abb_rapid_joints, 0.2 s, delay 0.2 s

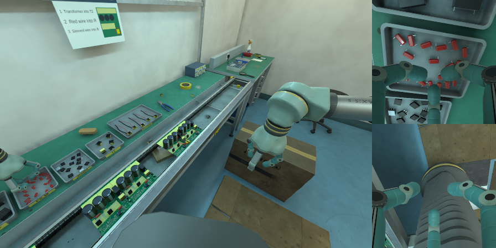R joints 108 43 -106 118 -108 96 21, 421 -163 280, 0 0 -100, -93 -38 0, 45, tips 0 -31 147, 26 15 146, -26 15 146. L joints 56 92 -77 77 -110 83 61, 293 716 120, 0 0 -100, -20 98 0, 21, tips 0 19 133, 16 -9 132, -16 -9 133. Torso joints 366. Base. Head 8 40. Camera 98 48 686, 76 9 -64, 14 -99 3
T_ROB_R: MoveAbsJ [108.2,43.5,-105.7,118.2,-108.3,95.9,20.9], vmax, fine, tool0;
T_ROB_R: g_MoveTo 44.6;
T_ROB_R: Set_thumb [0.0,-30.6,146.7];
T_ROB_R: Set_index [26.1,15.0,146.3];
T_ROB_R: Set_middle [-26.1,15.1,146.3];
T_ROB_L: MoveAbsJ [56.1,92.4,-76.7,76.5,-109.5,83.4,61.5], vmax, fine, tool0;
T_ROB_L: g_MoveTo 21.1;
T_ROB_L: Set_thumb [0.0,19.0,132.6];
T_ROB_L: Set_index [16.0,-9.2,132.5];
T_ROB_L: Set_middle [-15.9,-9.1,132.6];
Set_torso [365.6];
Set_base [0.0,0.0,0.0];
Set_head [8.1,40.0];

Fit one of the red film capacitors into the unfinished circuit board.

T_ROB_R: Set_thumb [0.0,-30.1,146.6];
T_ROB_R: Set_index [25.6,14.7,146.2];
T_ROB_R: Set_middle [-25.7,14.7,146.1];
T_ROB_L: MoveAbsJ [54.7,91.7,-77.8,75.1,-106.9,80.1,61.9], vmax, fine, tool0;
T_ROB_L: g_MoveTo 21.4;
T_ROB_L: Set_thumb [0.0,18.9,132.6];
T_ROB_L: Set_index [16.2,-9.2,132.5];
T_ROB_L: Set_middle [-16.1,-9.2,132.3];
Set_base [0.2,0.0,0.0];
